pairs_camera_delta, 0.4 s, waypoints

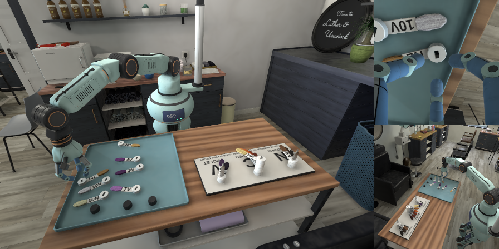R -422 189 688, 3 85 53, -100 -2 8, 37, tips 0 -27 146, 23 14 146, -23 13 146. Base. Camera 567, -3 -85 -53

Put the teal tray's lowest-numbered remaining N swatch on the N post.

position x=+3 y=+32 z=+14 grip=-1 thumb thumb_x=+0 thumb_y=+0 thumb_z=+0 index index_x=-1 index_y=+0 index_z=+0 middle middle_x=+0 middle_y=+0 middle_z=+0 | base forward=+0 left=+0 turn_left=+0.0
